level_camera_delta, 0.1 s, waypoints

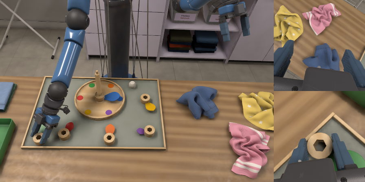R -368 886 472, -39 74 -56, -82 -1 57, 46. L 434 532 763, 29 73 -61, -90 0 -43, 94. Base. Camera 927, 4 76 64, 100 -6 0

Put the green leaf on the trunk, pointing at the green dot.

R511455512499500500491 L500500500502500500500
